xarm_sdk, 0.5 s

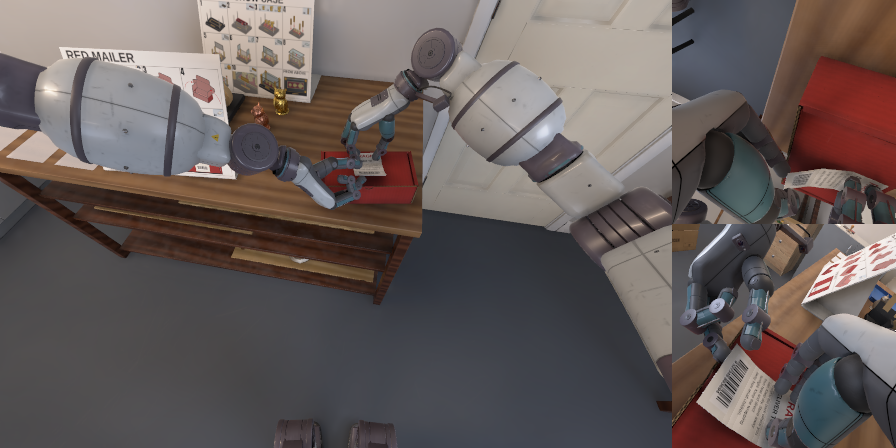R 736 -62 873, -4 1 -100, -2 100 1, 29, tips 22 33 154, 30 83 155, 6 83 154. L 650 -35 891, 58 -81 -11, 56 28 78, 6, tips 21 -40 153, 23 -77 155, 9 -54 93. Base. Camera 214 2 1346, 54 2 -84, 3 -100 0
right.set_servo_cartesian([736.5, -61.8, 873.1, 179.5, -2.0, -178.6])
right.set_gripper_position(208)
right.move_thumb(21.6, 33.3, 153.5)
right.move_index(29.9, 83.1, 154.8)
right.move_middle(5.9, 82.5, 154.4)
left.set_servo_cartesian([650.5, -35.4, 891.2, 98.4, 37.9, 40.5])
left.set_gripper_position(40)
left.move_thumb(21.2, -39.7, 153.4)
left.move_index(23.5, -77.1, 154.8)
left.move_middle(8.9, -54.4, 92.9)
base.move(0.0, 0.0, 0.0)

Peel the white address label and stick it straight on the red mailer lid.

right.set_servo_cartesian([736.4, -62.6, 866.6, 180.0, -2.6, -178.6])
right.set_gripper_position(236)
right.move_thumb(20.7, 32.3, 153.5)
right.move_index(30.0, 83.0, 154.8)
right.move_middle(4.9, 88.6, 157.4)
left.set_servo_cartesian([627.4, -19.9, 893.6, 98.4, 37.9, 40.6])
left.set_gripper_position(41)
left.move_thumb(21.1, -40.4, 153.4)
left.move_index(23.0, -76.9, 154.7)
left.move_middle(8.8, -54.6, 92.3)
base.move(0.0, 0.1, 0.0)
